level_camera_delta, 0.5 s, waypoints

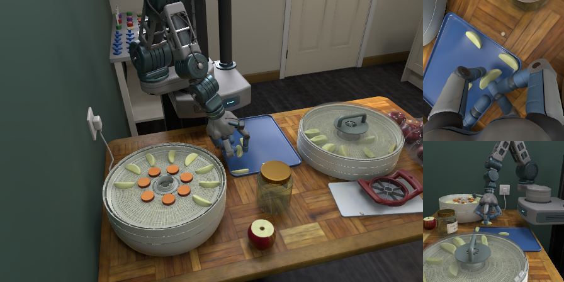R 44 713 884, 35 94 1, -94 35 -1, 12, tips 0 -34 162, 21 0 125, 0 -3 148, -21 0 125. Base. Camera 772, -3 60 80, 100 5 0

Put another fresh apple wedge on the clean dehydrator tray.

R455417451502510505488t500502499i500500500m500496497r500500500 B500500500
